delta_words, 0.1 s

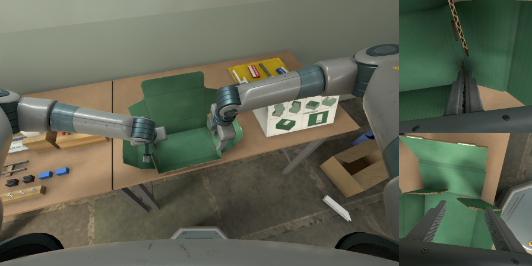R 72 634 400, -4 99 16, 26 16 -95, 76. L -202 706 426, -9 92 39, -97 0 -24, 2. Base. Head 0 56. Camera 739, 0 83 56, 100 0 0

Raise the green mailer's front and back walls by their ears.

R left 8 down 7 away 29 tipaway 0 close 1 L right 1 down 3 tipnear 1 close 2 B500500500 E500500
